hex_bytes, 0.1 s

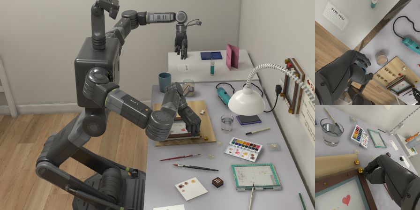R 112 1064 1451, 0 100 0, 70 0 -71, 0, tips 15 45 123, 24 51 125, 6 51 125, -10 40 64, -21 39 58. L 98 916 2006, -12 47 -88, -6 -88 -46, 23, tips 15 -27 124, 24 -66 125, 6 -66 125, -10 -40 66, -21 -39 59. Base. Camera 1117, -3 53 85, 100 5 0

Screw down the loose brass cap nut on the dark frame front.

81C8147968098076A9FFF7F373883981988C82080A88B825801800815800800800800800800800800800C14800800800800800800800800800800800800800800800800800800
